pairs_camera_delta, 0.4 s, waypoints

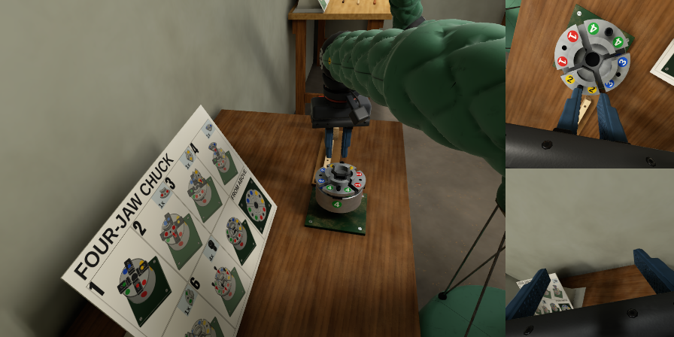R 182 -538 845, -92 38 11, 0 -28 96, 110. L 181 -38 766, 8 79 61, -100 3 8, 22. Camera 1416, -8 -79 -61

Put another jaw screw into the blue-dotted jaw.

R: position x=+1 y=+0 z=-1 rotation rx=+0.1 ry=-0.1 rz=+0.1 | L: position x=+15 y=-66 z=+119 rotation rx=-1.6 ry=-17.6 rz=-13.7 grip=-1
